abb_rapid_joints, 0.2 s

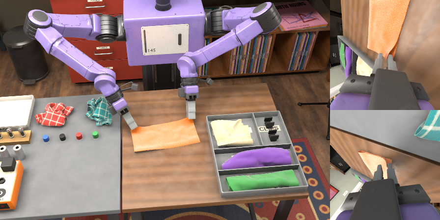R joints 145 60 25 135 -87 -34 150, 436 -158 35, 40 43 -81, -83 -20 -52, 16. L joints 128 27 52 139 -99 -77 57, 407 78 34, 62 -1 -78, -78 -11 -62, 16. Torso joints 617. Base. Camera 1461 -80 1177, -69 4 -72, 8 100 -2
T_ROB_R: MoveAbsJ [144.5,59.5,25.3,135.4,-87.2,-33.6,149.6], vmax, fine, tool0;
T_ROB_R: g_MoveTo 15.8;
T_ROB_L: MoveAbsJ [128.0,27.0,52.1,139.1,-99.1,-77.4,56.9], vmax, fine, tool0;
T_ROB_L: g_MoveTo 15.9;
Set_torso [616.8];
Set_base [0.0,0.0,0.0];

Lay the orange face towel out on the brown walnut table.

T_ROB_R: MoveAbsJ [147.0,61.0,24.6,136.0,-84.1,-35.4,147.6], vmax, fine, tool0;
T_ROB_L: MoveAbsJ [129.8,27.7,53.0,140.3,-96.9,-77.7,56.5], vmax, fine, tool0;
Set_base [0.1,0.0,0.0];
